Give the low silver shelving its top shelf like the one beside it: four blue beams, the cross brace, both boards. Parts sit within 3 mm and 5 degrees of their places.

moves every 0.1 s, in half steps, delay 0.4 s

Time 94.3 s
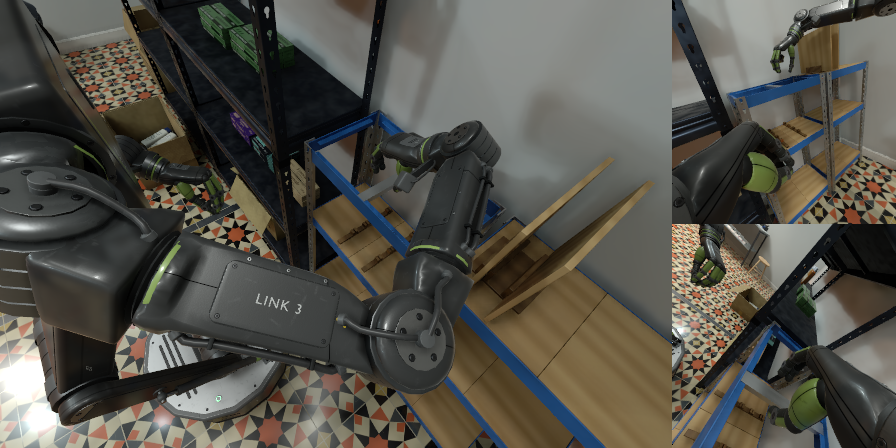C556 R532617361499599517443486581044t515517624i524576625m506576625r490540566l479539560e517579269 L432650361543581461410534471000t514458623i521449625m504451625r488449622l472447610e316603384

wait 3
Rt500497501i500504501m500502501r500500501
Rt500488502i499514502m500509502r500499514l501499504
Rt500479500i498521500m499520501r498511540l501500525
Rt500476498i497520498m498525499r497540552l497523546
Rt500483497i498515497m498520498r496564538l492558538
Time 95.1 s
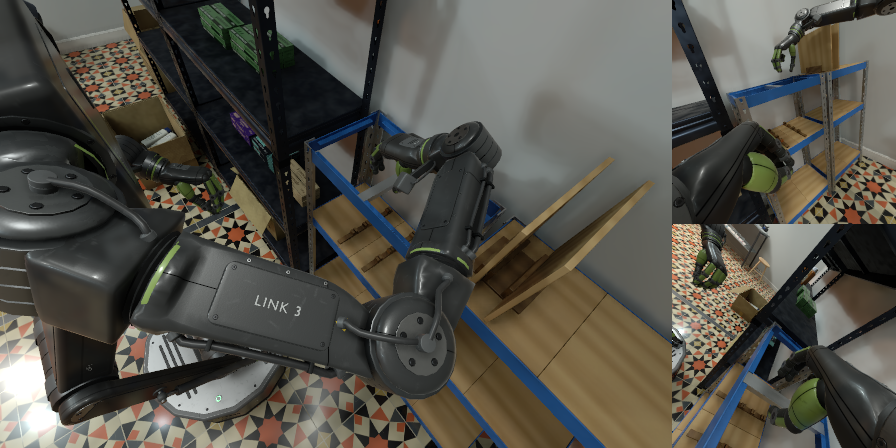C556 R532617360499599517443485581045t515517624i524577626m506576625r490540566l479539560e517578268 L432650361543581461410534471000t514458623i521449625m504451625r488449622l472447610e316603384

Rr500547515l492561514
Rr501526500l496536497
Rr501511498l500513495
hold
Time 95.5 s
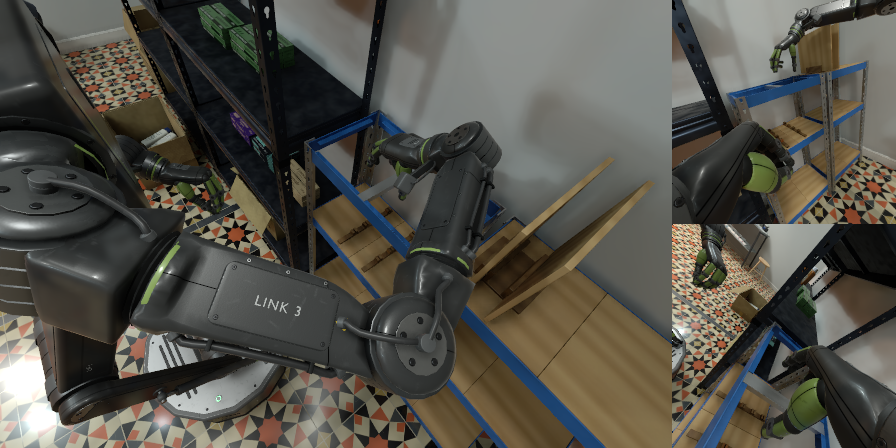C556 R532617360499599517443485581092t515493624i521600626m505600626r487564617l477550600e517578268 L432650361543581461410534471000t514458623i521449625m504451625r488449622l472447610e316603384

Rl501503499
hold
Rl500501499
Rl500501499
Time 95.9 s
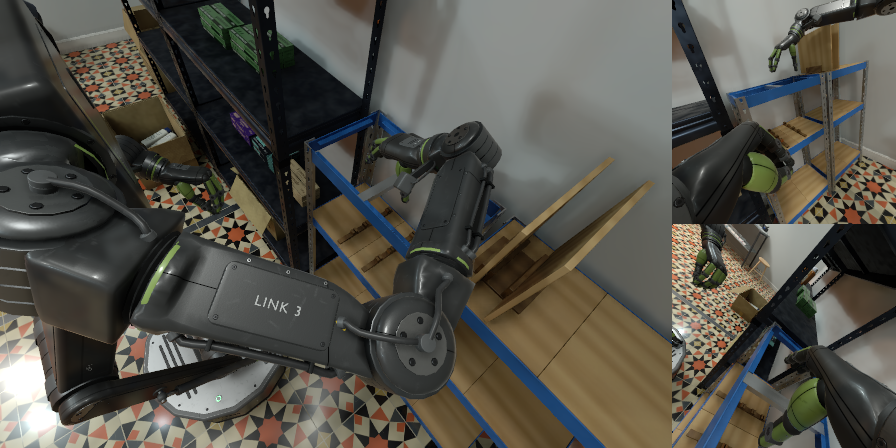C556 R532617360499599517442485581096t515488623i521606624m504606625r488605622l472601604e517578268 L432650361543581461410534471000t514458623i521449625m504451625r488449622l472447610e316603384

hold
Rl500500501
hold
hold
Rl500501499
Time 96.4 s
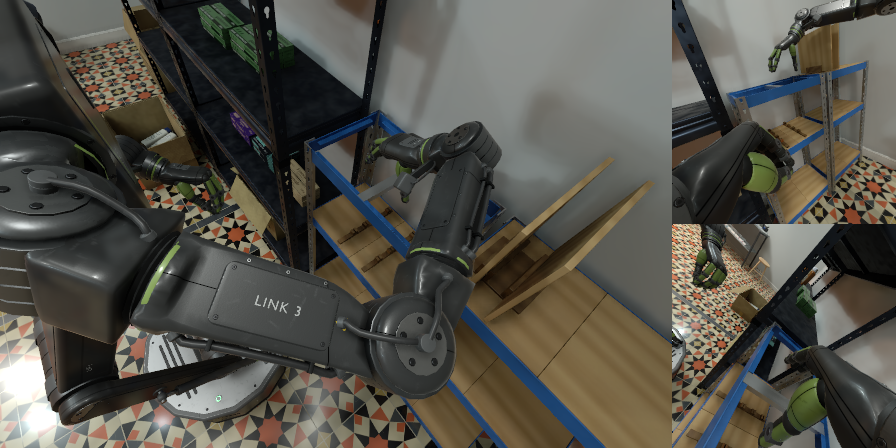C556 R532617360499599517443485581096t515488623i521606624m504606625r488606622l472604602e517578268 L432650361543581461410534471000t514458623i521449625m504451625r488449622l472447610e316603384

hold
hold
Rl500501500
hold
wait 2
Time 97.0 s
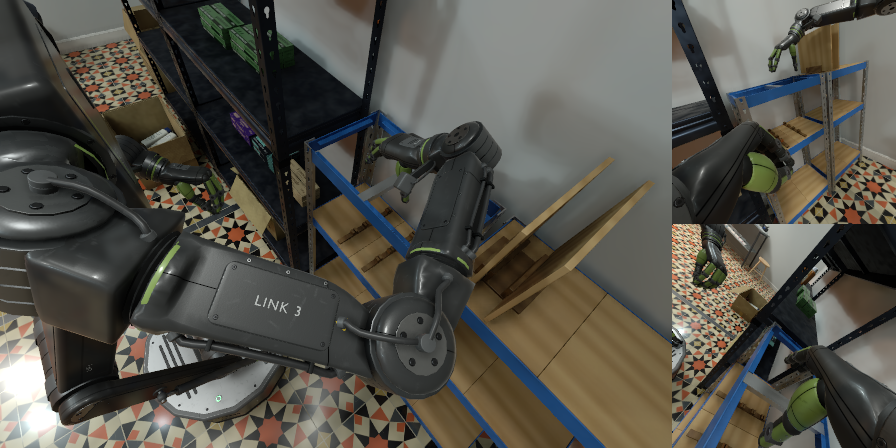C556 R532617360499599517443485581096t515488623i521606624m504606625r488606622l472604602e517578268 L432650361543581461410534471000t514458623i521449625m504451625r488449622l472447610e316603384

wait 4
R491488507509510508500t500510501i500492501m500494500r500494500l500496502 L499492513501498496500
R483478513519522517500t500517501i500485501m500488500r500488500l500491505 L501486527499494490500
R476472517528530525500t500515501i500486500m500488500 L501480539498492486500
R473466522534538530500t500512500i500489500m500488500r500490500l500494503 L501476548499490484500
